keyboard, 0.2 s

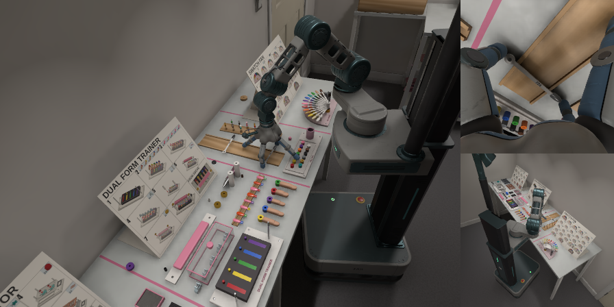R 81 924 977, 6 100 -3, 48 0 87, 132, tips 0 -75 157, 123 0 139, 0 76 158, -122 0 140. Base. Camera 1721, -7 68 73, 99 10 0

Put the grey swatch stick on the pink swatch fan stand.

> x3 ring -1 0 -1
